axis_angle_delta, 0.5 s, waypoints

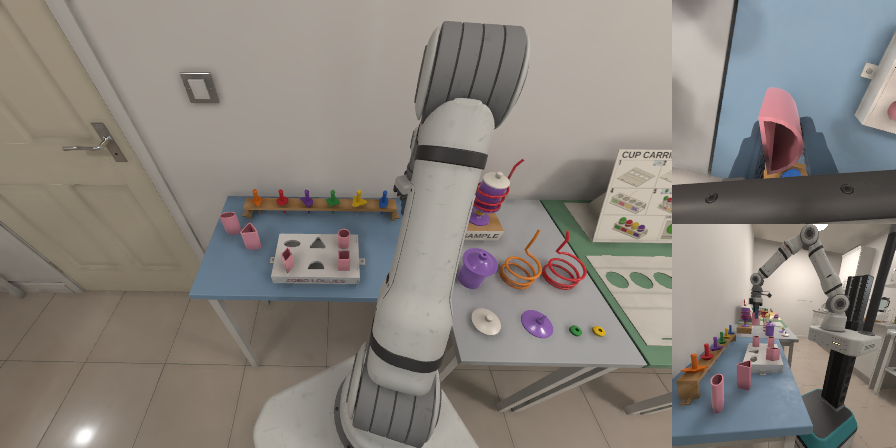R 447 -325 176, 1 -1 -100, 8 100 -1, 28. Base. Head -25 48. Camera -5 117 768, 61 -28 -74, -42 -91 0

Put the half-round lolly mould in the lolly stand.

position: 1.3 11.0 1.5; rotation: 0.01 0.00 -1.00 37.8; gripper: 1.9
base: 0.0 0.0 0.0
head: 0.1 0.0
